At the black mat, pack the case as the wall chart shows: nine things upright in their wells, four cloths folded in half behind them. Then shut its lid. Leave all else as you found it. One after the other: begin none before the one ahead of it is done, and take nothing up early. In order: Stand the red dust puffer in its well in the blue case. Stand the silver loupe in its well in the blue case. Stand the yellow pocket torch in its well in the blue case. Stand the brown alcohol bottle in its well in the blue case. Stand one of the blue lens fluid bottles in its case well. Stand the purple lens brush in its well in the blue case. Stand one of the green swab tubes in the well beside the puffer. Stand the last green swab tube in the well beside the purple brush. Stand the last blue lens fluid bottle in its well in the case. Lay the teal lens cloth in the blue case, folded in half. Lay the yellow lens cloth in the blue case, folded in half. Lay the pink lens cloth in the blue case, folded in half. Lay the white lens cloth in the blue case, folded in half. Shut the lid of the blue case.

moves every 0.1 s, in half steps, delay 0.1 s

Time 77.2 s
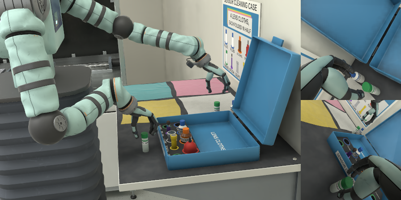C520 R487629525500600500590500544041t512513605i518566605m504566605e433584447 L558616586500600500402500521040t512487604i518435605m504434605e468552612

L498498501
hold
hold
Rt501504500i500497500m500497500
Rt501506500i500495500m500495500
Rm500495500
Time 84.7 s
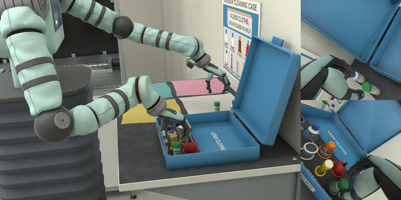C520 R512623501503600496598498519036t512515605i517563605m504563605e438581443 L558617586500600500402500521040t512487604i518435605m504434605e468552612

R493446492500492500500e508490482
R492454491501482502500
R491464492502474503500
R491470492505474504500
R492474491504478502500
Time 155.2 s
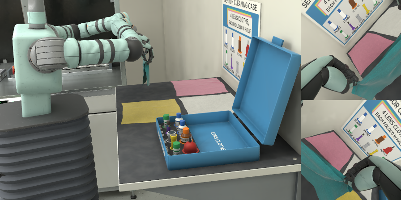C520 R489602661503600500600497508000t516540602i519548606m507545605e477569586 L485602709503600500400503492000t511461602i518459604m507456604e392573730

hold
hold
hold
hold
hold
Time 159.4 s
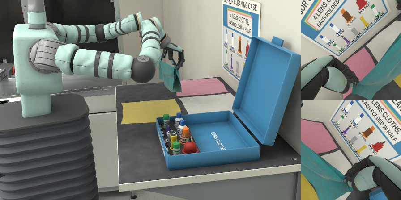C520 R521598617503600501595497531000t516540602i519548606m507545605e487577539 L506598662503600501405503469000t511461602i518460603m507456604e432572707

L497496499
hold
B500496499
B501488495
R499496494503500501500 B502477491
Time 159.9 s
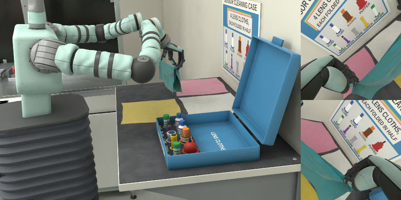C520 R521598617504600500595497531000t516540602i519548606m507545605e487577538 L506598662503600501405503469000t511461602i518460603m507456604e432572707

B502466487
B503456483
R501498490 B503448480
B503442477
B504438476
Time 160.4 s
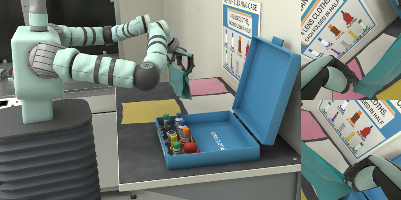C520 R530598590503600501597497526000t516540602i519548606m507545605e491577512 L517598636503600501404503474000t511461602i518460603m507456604e446572684

B504435475
B504435475
B504437475
B503441477
B503447479
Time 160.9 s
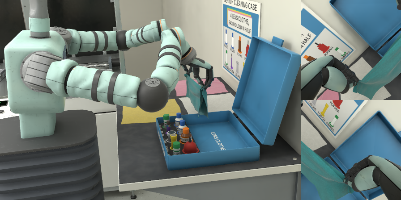C520 R541598543503600501599497517000t516540602i519548606m507545605e495577470 L533598589503600501402503483000t511461602i518460603m507456604e466572645

B503454482
B502464486
B502474490
B501485494
hold
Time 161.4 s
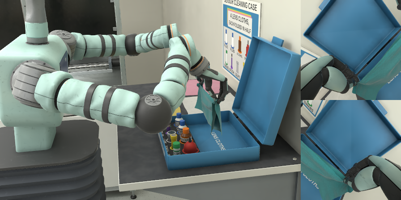C520 R545598510503600501599497511000t516540602i519548606m507545605e496577442 L540598558503600501401503489000t511461602i518460603m507456604e477572619

hold
hold
hold
hold
R499498494500500500500
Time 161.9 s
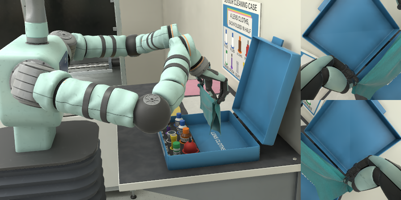C520 R545598510503600500599497510000t516540602i519548606m507545605e495577440 L540598558503600500401503490000t511461602i518460603m507456604e477572617

hold
hold
hold
hold
hold
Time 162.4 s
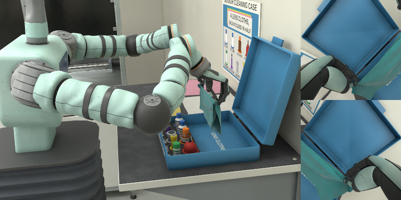C520 R545598510503600500599497510000t516540602i519548606m507545605e495577440 L540598557503600501401503490000t511461602i518460603m507456604e477572617

hold
hold
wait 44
R497498499 L497498499
R495500499 L495500499
R493504500 L493504500
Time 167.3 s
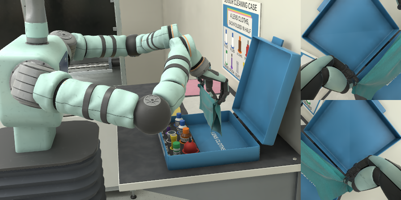C520 R545598510503600500599497510000t516540602i519548606m507545605e495577440 L540598557503600501401503490000t511461602i518460603m507456604e477572617

R490508499 L490508499
R487512498 L487512498
R485514497 L486514499
R485516497 L485516497
R483518498499500498500 L483518498499500498500
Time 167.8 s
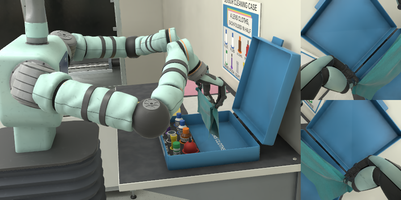C520 R543601509503600501599497510000t516540602i519548606m507545605e494579438 L538601557504600501401504490000t511461602i518460603m507456604e476574618

R483520498 L483520498
R483520498 L483520498
R483518498 L483518498
R485520497 L482520497
R485520497502500499500 L484520496
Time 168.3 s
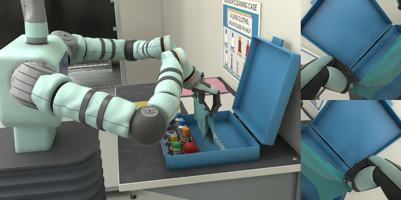C520 R539608509504600500599496510000t516540602i519548606m507545605e493583437 L534607556504600500401504489000t511461602i518460603m507456604e475578619

R485520497 L486520496502500499500
R492520498499500498500 L492520498501500497500
R500520500500500496500 L498522501
R507520500 L506522503501500497500
R513518502500500496500 L513518502501500495500
